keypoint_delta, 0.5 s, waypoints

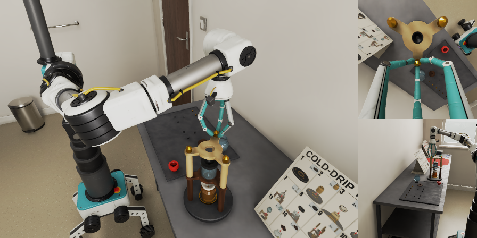R 106 453 563, 1 100 1, -57 0 82, 14, tips 0 -13 199, 12 7 199, -11 7 199. Base. Camera 1497, -3 57 82, 100 5 0

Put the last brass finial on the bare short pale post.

R501501500505501493494501508t500495500i505503500m495502500 B500500500
